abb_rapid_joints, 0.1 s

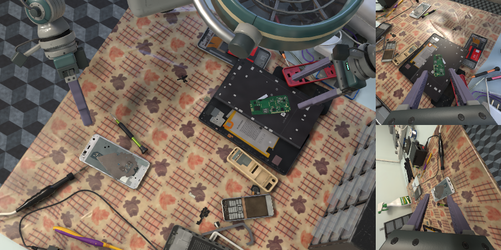R joints 92 35 -112 113 39 -31 -32, 404 16 99, 48 60 -64, -40 -50 -77, 45. L joints 82 139 -102 113 -52 69 -92, 117 382 93, 37 -48 -80, -79 -61 0, 55. Torso joints 457. Camera 600 310 1056, -28 -10 -95, -50 87 6
T_ROB_R: MoveAbsJ [92.1,35.4,-112.4,113.4,39.0,-31.0,-31.6], vmax, fine, tool0;
T_ROB_R: g_MoveTo 45.1;
T_ROB_L: MoveAbsJ [82.3,139.3,-102.2,113.4,-51.9,68.7,-92.2], vmax, fine, tool0;
T_ROB_L: g_MoveTo 55.2;
Set_torso [456.6];

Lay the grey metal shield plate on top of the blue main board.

Stop;
